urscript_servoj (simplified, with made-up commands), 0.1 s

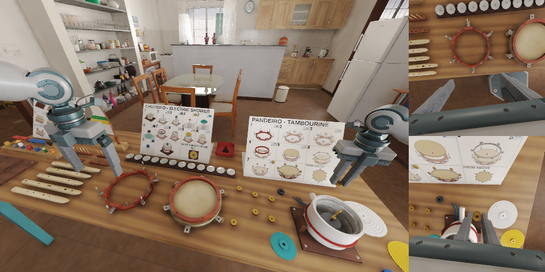R joints 91 64 -84 102 -89 96 -134, 576 -427 140, 1 0 -100, -14 -99 0, 25. L joints -12 124 17 127 118 -72 42, 419 397 236, 0 0 -100, 0 -100 0, 128. Torso joints 637. Base. Camera 142 13 582, 82 13 -55, 15 -99 0
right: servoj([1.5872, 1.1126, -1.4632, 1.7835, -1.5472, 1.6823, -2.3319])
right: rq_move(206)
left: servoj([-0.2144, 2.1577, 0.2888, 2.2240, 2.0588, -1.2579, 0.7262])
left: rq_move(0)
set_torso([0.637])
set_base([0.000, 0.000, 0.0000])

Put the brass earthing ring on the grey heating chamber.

right: servoj([1.6400, 1.1533, -1.4220, 1.9448, -1.4698, 1.7568, -2.2016])
right: rq_move(255)
